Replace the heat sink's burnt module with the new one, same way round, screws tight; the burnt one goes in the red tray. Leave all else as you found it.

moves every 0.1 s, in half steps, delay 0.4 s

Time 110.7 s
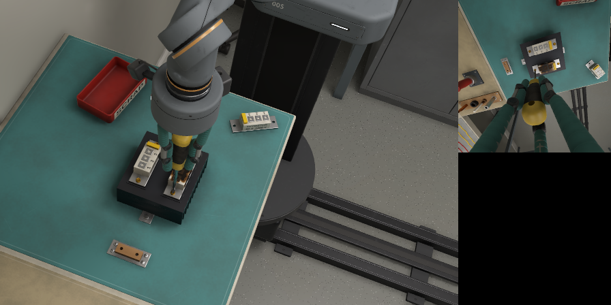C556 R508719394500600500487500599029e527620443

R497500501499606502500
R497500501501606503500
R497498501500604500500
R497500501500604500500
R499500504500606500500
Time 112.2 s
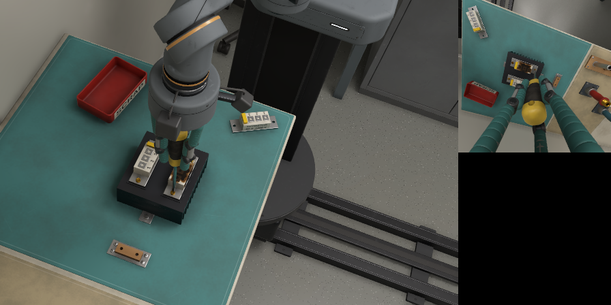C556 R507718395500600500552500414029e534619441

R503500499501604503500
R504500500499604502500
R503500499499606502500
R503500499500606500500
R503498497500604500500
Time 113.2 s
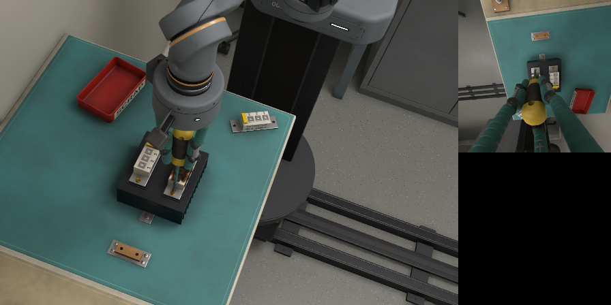C556 R508718395500600500401500487029e540620438

R499504502501396498500
R497504501501394498500
R497504501501394498500
R497504501499392497500
R497504501499394497500
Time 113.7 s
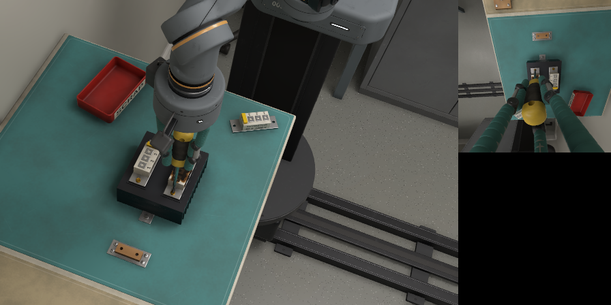C556 R508719395499600500415500447029e539620438

R498504499501394498500
R498504499500394500500
R498504499501394498500
R497504497501394498500
R497504497501394498500
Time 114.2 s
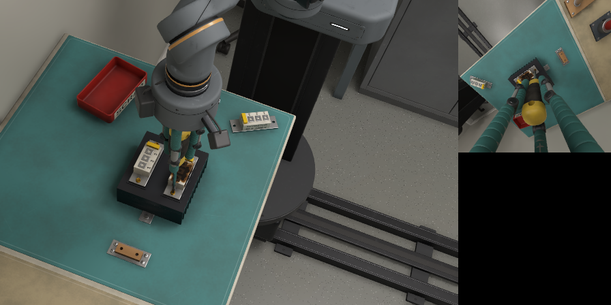C556 R507719395500600500499500400029e535619440

R499504497499392497500
R499504497499392497500
R500504496500394500500
R501504496500394500500
R501504496501394498500
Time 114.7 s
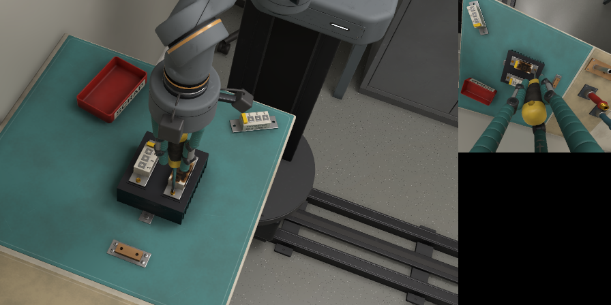C556 R507719395500600500584500446029e532619441

R501504498501394498500
R501504498499394497500
R503504499499394497500
R503504497500392500500
R503504497500392500500
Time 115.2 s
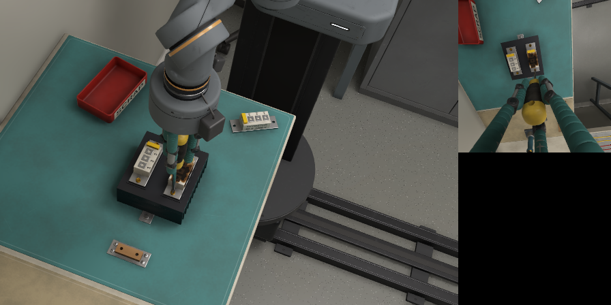C556 R507719394500600500591500541029e530620441

R503504499501394498500
R502504501501400498500
R502504501500438500500
R502504501500478500500
R500504500
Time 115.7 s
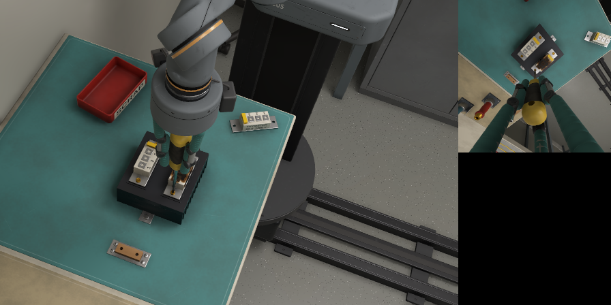C556 R508719394500600500514500599029e528620442

hold
hold
R500498500
R500492500500506500500
R498490499500544500500
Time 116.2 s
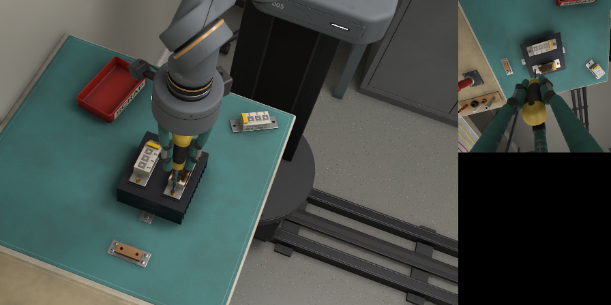C556 R508719394500600500487500599029e527620443

R497496501500584500500
R497500501500602500500
R497500501499604502500
R498498499499604502500
R497498501500604500500
R497500503500606500500
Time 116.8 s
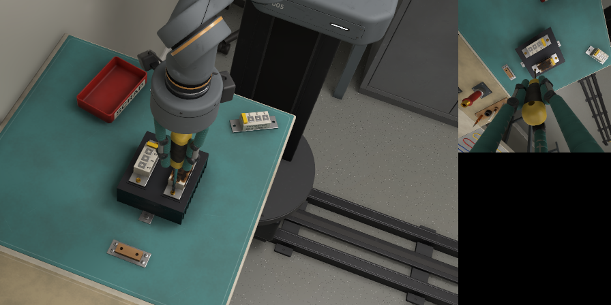C556 R508718394500600500529500596029e528620443

R499500502500604500500
R501500503501604503500
R500500504501606503500
R501500503500606500500
R499500502500604500500
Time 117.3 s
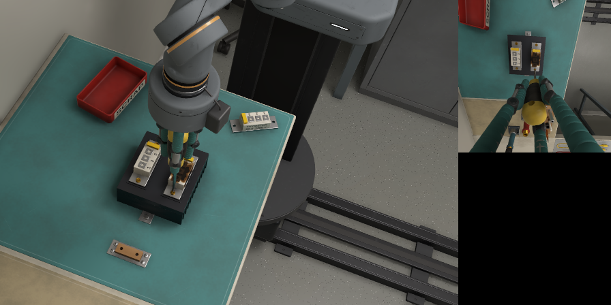C556 R507718394500600500596500527029e530619442

R499500502499604502500
R501498503499604502500
R503498503502606501500
R503500503502606501500
R502500501499604502500
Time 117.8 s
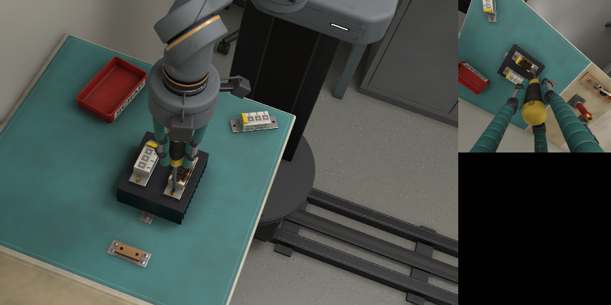C556 R507718395500600500575500433029e533619441

R504500500499604502500
R504500500501606503500
R504500500502606501500
R503500499500604500500
R503498499499604502500
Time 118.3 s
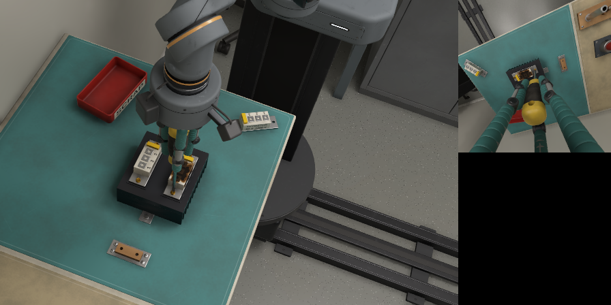C556 R507718395500600500484500401029e536619440

R503498499499606502500
R503500497501598503500
R501506498502560501500
R498512499500514500500
R497510501498458499500
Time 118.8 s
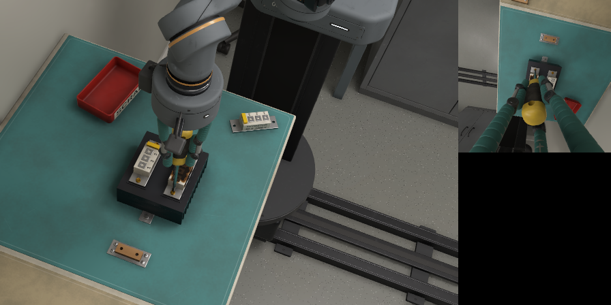C556 R508718395500600500408500461029e540620439

R499504504501414498500
R499504502501396498500
R497504501501394498500
R497504501500394500500
R497504501500392500500
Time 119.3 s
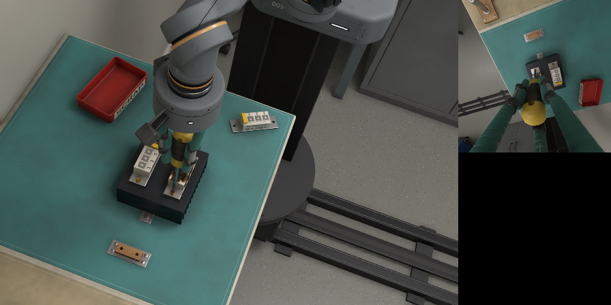C556 R508719395500600499403499474029e539620438

R497504501501392498500
R496504499501392498500
R496504499501392498500
R498504499500392500500
R498504499498394499500
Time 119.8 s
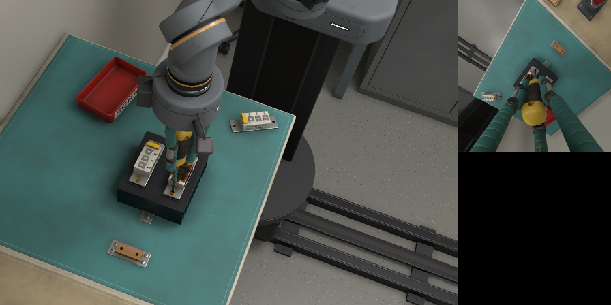C556 R508719395499600500469500405029e536619439

R499504497501394498500
R498504495501392498500
R500504496501392498500
R501504498498394499500
R501504498498394499500
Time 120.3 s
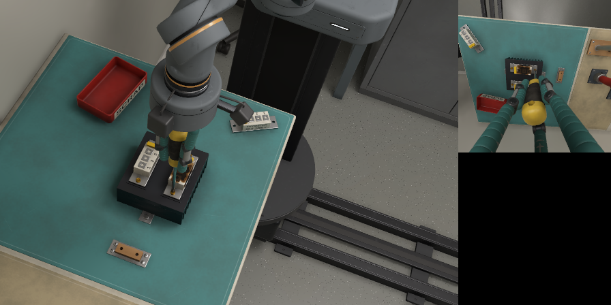C556 R507719395499600500564500423029e533619440

R501504496501392498500
R501504496501392498500
R501504496501392498500
R503504497501394498500
R503504499500394500500
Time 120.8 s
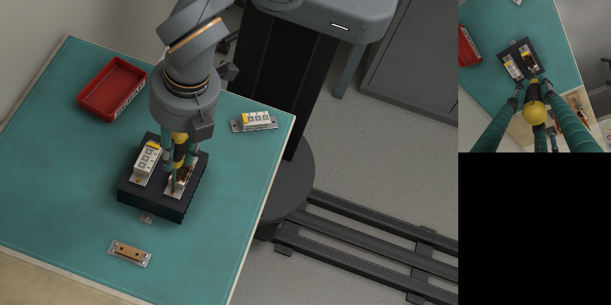C556 R507719394499600500599501512029e530619441

R504504500498392499500
R502504501499392497500
R503504499501400498500
R503504499500436500500
R502504501500476500500
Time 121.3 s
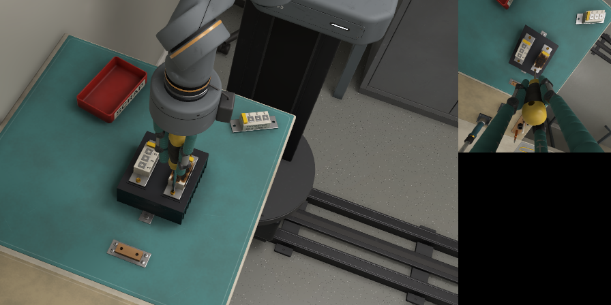C556 R508719394499600500543500590029e528620442

hold
hold
R500498500
R500492500500506500500
R498490499500544500500
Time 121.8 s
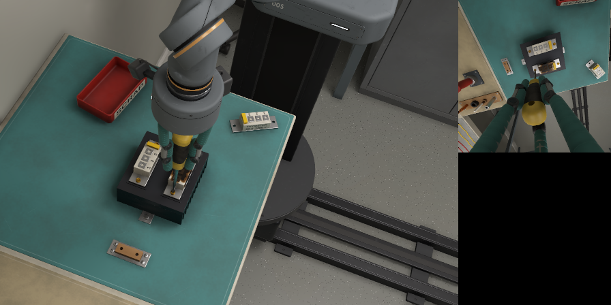C556 R508719394499600500487500599029e527620443

R498496499500584500500
R498500499500602500500
R497500501500604500500
R497498501499604502500
R497498501501606503500
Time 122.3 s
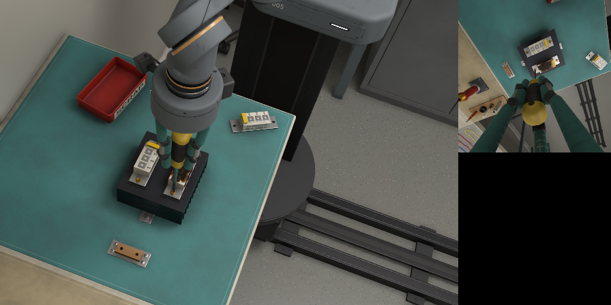C556 R508718394500600500519500598029e528620443

R499500502502606501500
R499500502500604500500
R499500504499604502500
R499500504499604502500
R501500503500606500500
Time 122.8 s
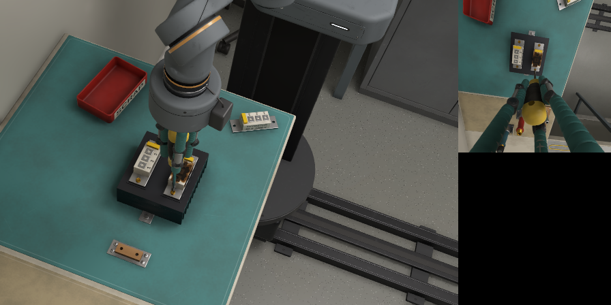C556 R507718394500600500593500536029e530619442

R501500503500606500500
R501500503501604503500
R503498503501604503500
R503498503499604502500
R501500503500606500500
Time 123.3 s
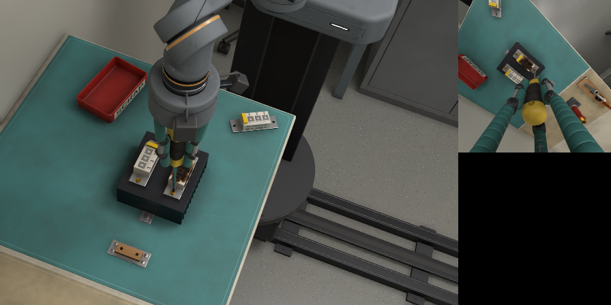C556 R507718395500600500581500441029e532619441

R502500501500606500500
R504500500499604502500
R504500500501604503500
R504500500502604501500
R503500499500606500500
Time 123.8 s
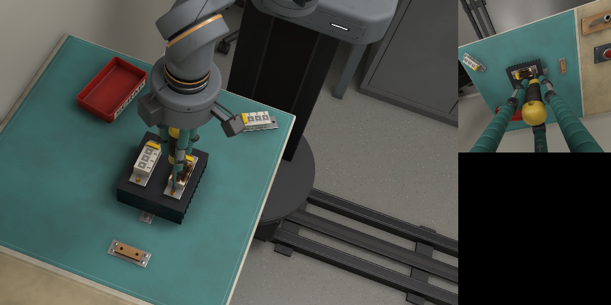C556 R507718395500600500494500400029e536619440

R503500499499606502500
R503498499501604503500
R503500497502596501500
R501506496500560500500
R498512499500514500500
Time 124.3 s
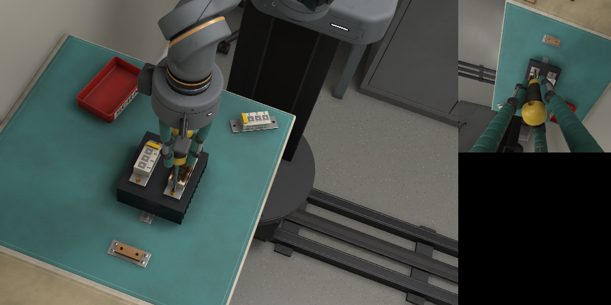C556 R508718395500600500412500452029e539619439

R497510501500458500500
R497510503500414500500
R497510503500396500500
R495510502500394500500
R496510500500392500500
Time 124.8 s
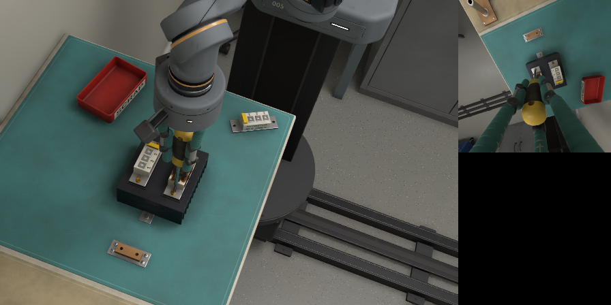C556 R509718395500600500401500483029e540620438

R494510500500392500500
R494510500500392500500
R494510498500392500500
R494510498499392502500
R495510496500392500500
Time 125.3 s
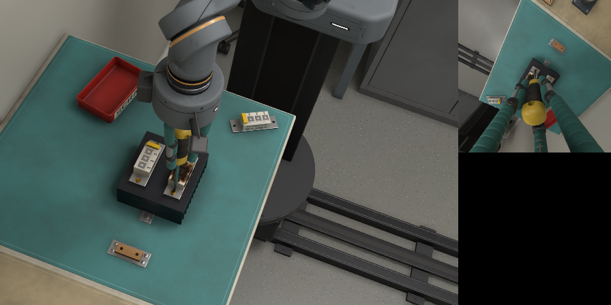C556 R508718395500600500460500409029e537619439

R495510496498392499500
R496510494498392499500
R498510495498392499500
R498510493498392499500
R500510494499392497500
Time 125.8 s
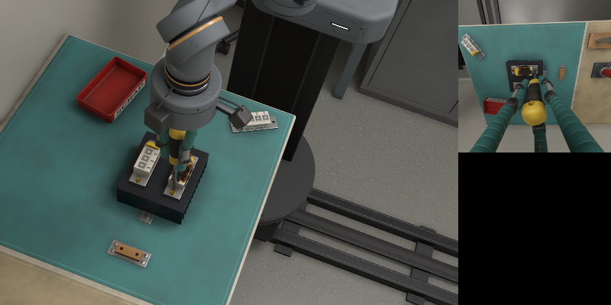C556 R507718395500600501555501417029e534619440

R500510494499392497500
R502510494499392497500
R504510495499390497500
R504510495499392497500
R506510496500392496500
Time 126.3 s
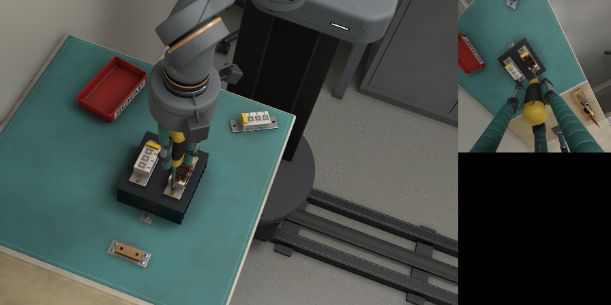C556 R507718395499600501600501502029e531619441

R505510498500392496500
R507510498500392496500
R506510500501392496500
R506510500501400496500
R504510501501436496500
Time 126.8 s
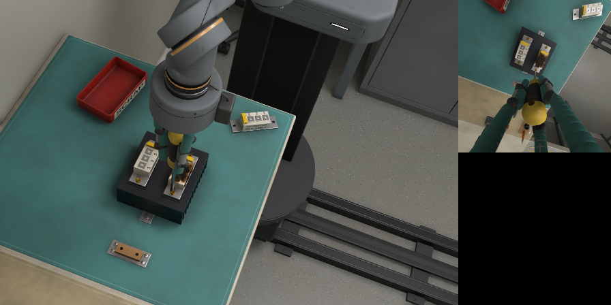C556 R507718394499600500552501586029e529620442

hold
hold
hold
R504504501
R504498501501506498500
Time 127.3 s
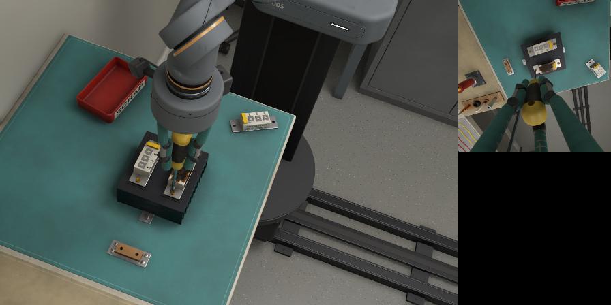C556 R508718393499600499487500599029e528620443

R499498502500542500500
R497496501500582500500
R498498499500600500500
R496500499500606500500
R497500501501606503500
R497498503501604503500
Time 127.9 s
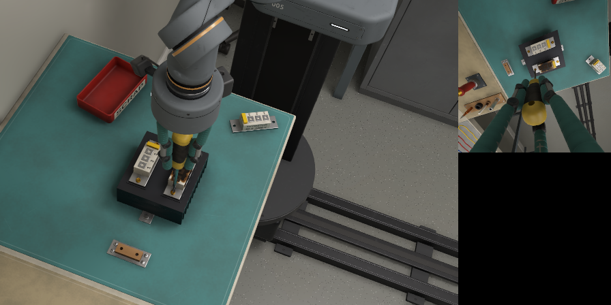C556 R508718394500600500510500600029e528620443

R499500504499604502500
R499500502500604500500
R499500502500604500500
R499500502500606500500
R500500504499606502500
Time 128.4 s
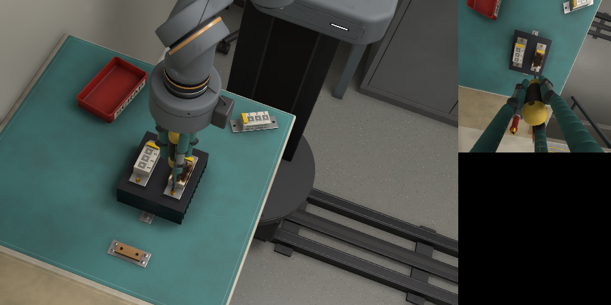C556 R507718394500600500589500546029e530619442

R500500504501604503500
R501500503501604503500
R504500501500604500500
R503500503500606500500
R503498503499606502500
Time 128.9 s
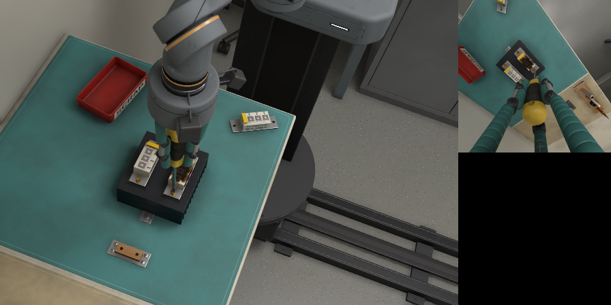C556 R507718395500600500586500449029e533619441

R502498501499604502500
R504500500502604501500
R503500499502606501500
R503500499501606503500
R504500500499604502500
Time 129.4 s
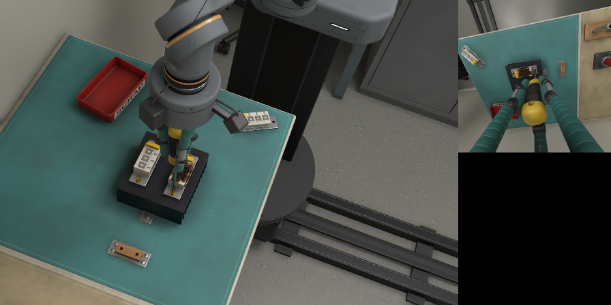C556 R507718395500600500504500400029e536619440

R503500499499604502500
R503500499500606500500
R501500496502598501500
R501498498501560503500
R500500500499520502500
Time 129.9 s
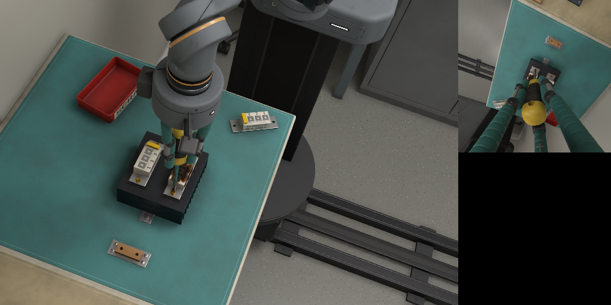C556 R508718395500600500418500443029e539619439

R500500500500504500500
hold
hold
R500498500
hold
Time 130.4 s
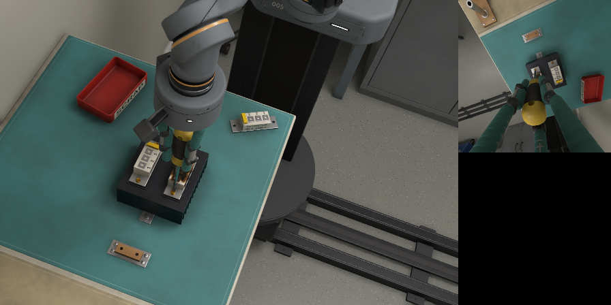C556 R509718395499600500400499497029e541620438

R499504502
R499512502
R500510500
hold
hold
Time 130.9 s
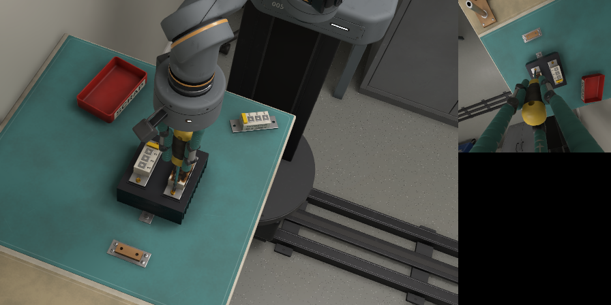C556 R509718395500600500400500497029e540620438

R500506500
R500506500501492498500
R499506502501458498500
R499506502501420498500
R499506502501402498500
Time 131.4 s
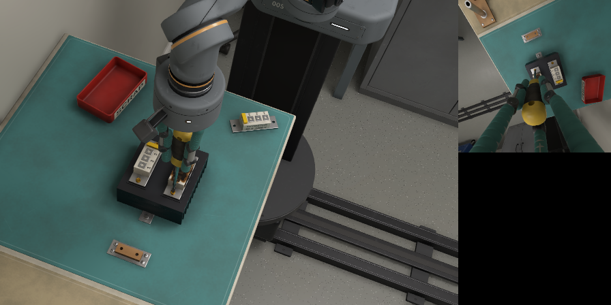C556 R508719395499600500400499497029e540620438

R497506501500398500500
R497506501500398500500
R498506499501398498500
R496506499501396498500
R498506499499396497500
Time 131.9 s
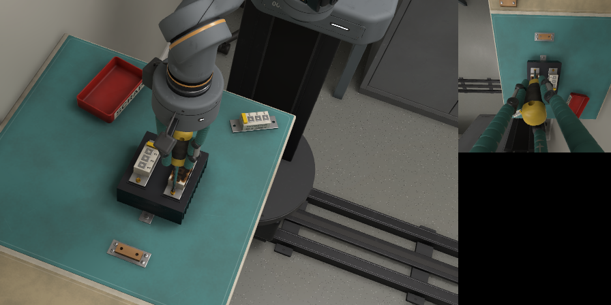C556 R508719395500600500419500441029e538620439

R498506499498398499500
R499504497500406500500
R499504497500442500500
R499504497500480500500
R500504500
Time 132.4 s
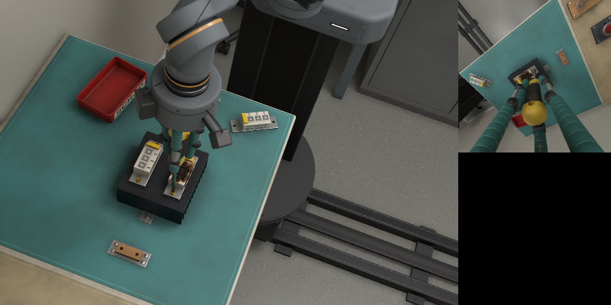C556 R507719395500600500502500400029e535619440

hold
R500504500500492500500
R499504497501454498500
R499504497501414498500
R499504497498394499500
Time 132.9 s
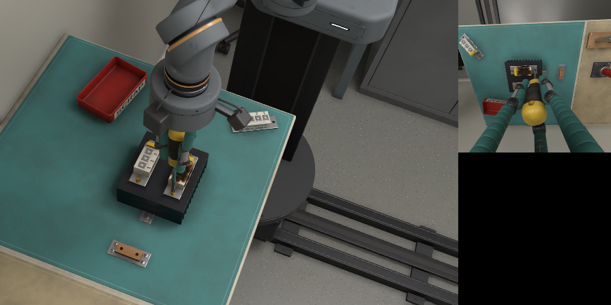C556 R507719395500600500537500407029e534619440

R499504497498390499500
R500504496501390498500
R500504496501390498500
R501504496500390500500
R503504499498392499500
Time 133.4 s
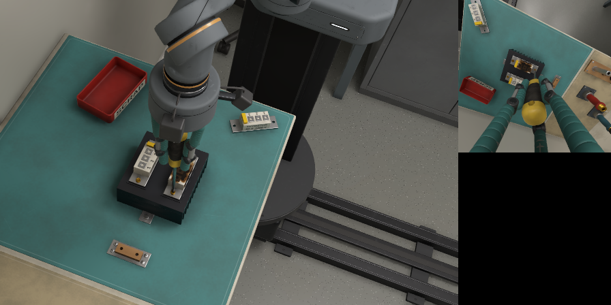C556 R507719395500600500586500448029e532619441

R503504497501390498500
R501504496501390498500
R503504497501390498500
R503504499498392499500
R504504501498390499500
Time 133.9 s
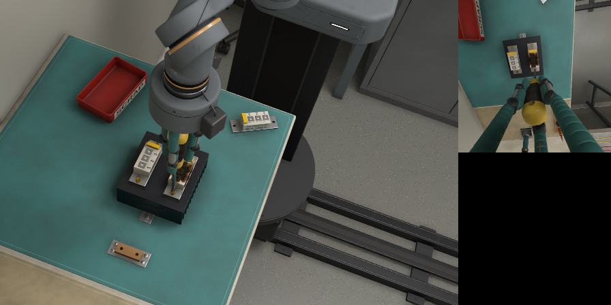C556 R507719394500600500588500547029e529619442

R504504501501398498500
R503504499501436498500
hold
R500504500500496500500
hold
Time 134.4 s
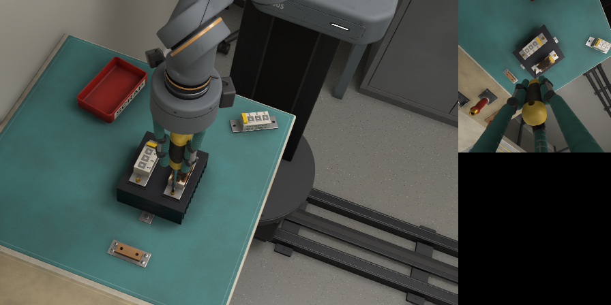C556 R508719394500600499505501600029e527620443

hold
R500498500
R501492498500508500500
R501492498500544500500
R500496500500584500500
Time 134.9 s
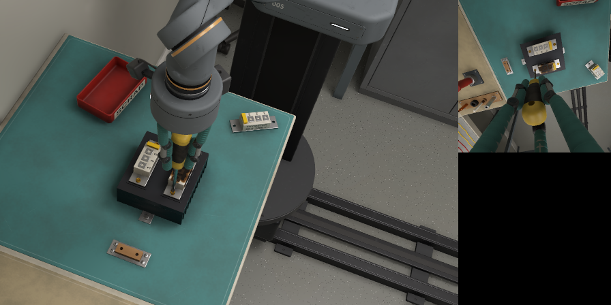C556 R508719394500600500486500599029e527620443

R498498499502602501500
R496498500501604503500
R497500501499604502500
R499500502499604502500
R499498502500604500500
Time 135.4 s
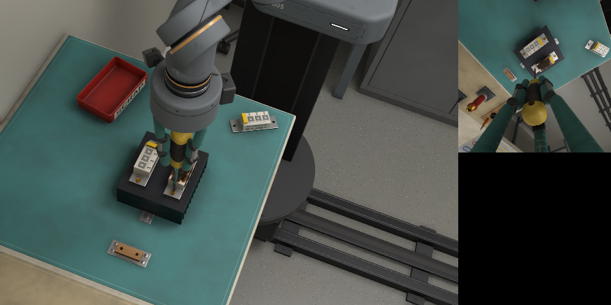C556 R508718394500600500539500592029e528620443

R499500502500606500500
R499500502500606500500
R500500504502606501500
R500500504502604501500
R501500503499604502500
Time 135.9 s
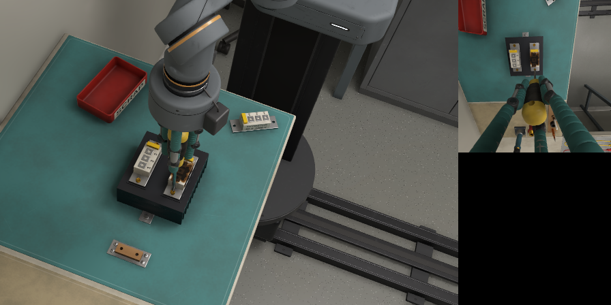C556 R507718394500600500598500518029e530619442

R501500503499604502500
R501498503499606502500
R502500501501606503500
R502500501502604501500
R502500501500604500500
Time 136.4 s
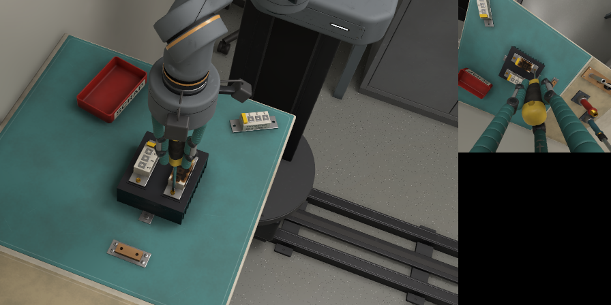C556 R507718395500600500568500427029e533619441

R504500501499604502500
R504498501499606502500
R503498499501604503500
R503500497502604501500
R503500499500606500500
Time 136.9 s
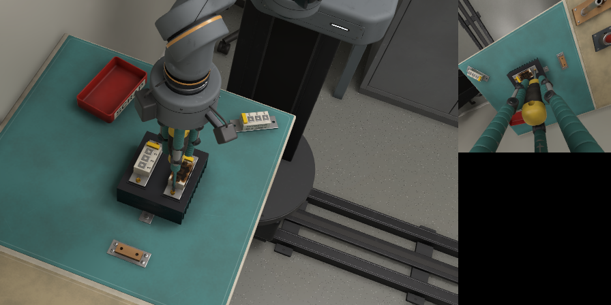C556 R508718395500600500474500403029e536619440

R501500498499604502500
R501500498499596502500
R503506499502560501500
R500512500502514501500
R497508501500464500500
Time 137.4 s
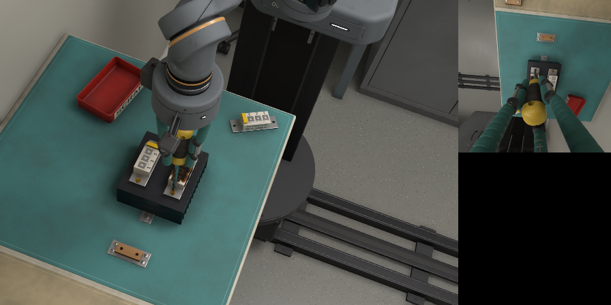C556 R508718395500600500405500470029e539620439

R499504502500424500500
R499504502501406498500
R499504502501402498500
R497504501501402498500
R497504501501404498500
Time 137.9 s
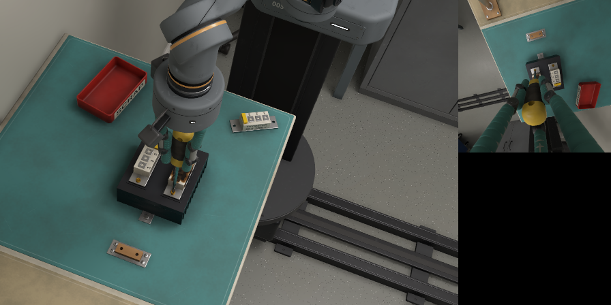C556 R508719395499600500405499468029e540620438

R497504501501404498500
R497504501501402498500
R497504501499402497500
R496504499498402499500
R498504499500402500500
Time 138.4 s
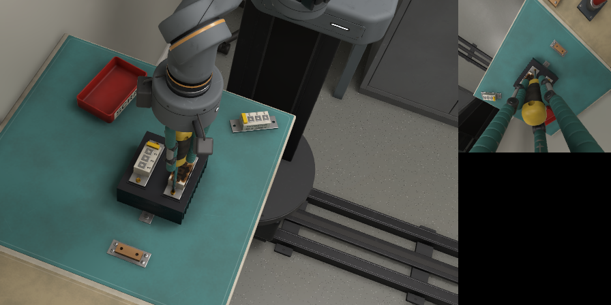C556 R508719395500600500467500406029e537619439

R498504499500410500500
R498504499501444498500
R498504499501478498500
hold
hold
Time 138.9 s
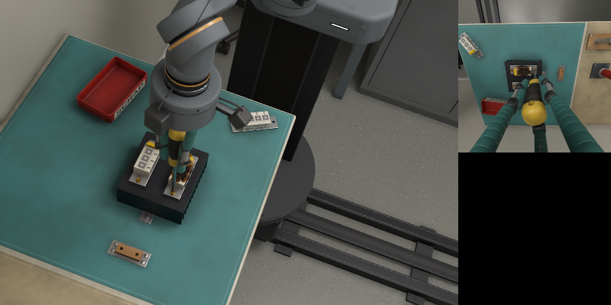C556 R507719395499600500553500415029e534619440

R501504498500454500500
R501504498500408500500
R499504497500390500500
R499504497501390498500
R501504496501390498500
